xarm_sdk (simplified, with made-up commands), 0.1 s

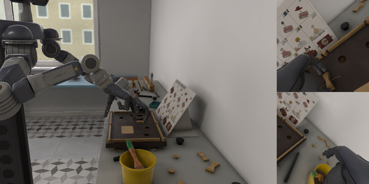R 490 -339 247, 1 0 -100, 99 11 1, 96, tips 15 -12 123, 24 105 124, 6 106 125, -10 40 66, -22 39 60. L 616 26 69, -1 0 -100, -100 1 1, 42, tips 15 -18 124, 24 -75 126, 6 -75 125, -10 -40 64, -21 -39 58. Base. Camera 477 -1135 555, 10 96 -26, 99 -10 2
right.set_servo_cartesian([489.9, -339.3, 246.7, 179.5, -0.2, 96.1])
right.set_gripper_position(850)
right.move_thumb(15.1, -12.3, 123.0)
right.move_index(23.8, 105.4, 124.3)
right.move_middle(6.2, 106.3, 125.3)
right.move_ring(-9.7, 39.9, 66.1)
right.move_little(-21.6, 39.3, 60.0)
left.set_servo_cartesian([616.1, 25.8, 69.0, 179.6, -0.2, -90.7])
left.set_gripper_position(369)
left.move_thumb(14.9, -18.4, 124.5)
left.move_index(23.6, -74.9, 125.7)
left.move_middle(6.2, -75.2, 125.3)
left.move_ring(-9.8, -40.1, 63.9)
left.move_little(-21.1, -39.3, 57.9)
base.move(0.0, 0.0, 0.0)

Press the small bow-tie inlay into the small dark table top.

right.set_servo_cartesian([489.6, -339.1, 246.9, 179.6, -0.1, 96.1])
right.move_thumb(14.9, -12.0, 123.1)
right.move_index(23.1, 105.6, 124.3)
right.move_middle(5.9, 106.3, 125.3)
right.move_ring(-9.8, 39.9, 66.6)
right.move_little(-21.5, 39.3, 59.9)
left.set_servo_cartesian([616.2, 27.7, 72.3, 178.1, -0.4, -90.7])
left.set_gripper_position(217)
left.move_thumb(14.9, -28.4, 124.5)
left.move_index(23.6, -68.4, 125.5)
left.move_middle(6.2, -65.2, 125.3)
left.move_ring(-10.0, -40.3, 66.0)
left.move_little(-20.9, -39.5, 59.8)
base.move(-0.1, 0.1, 0.0)
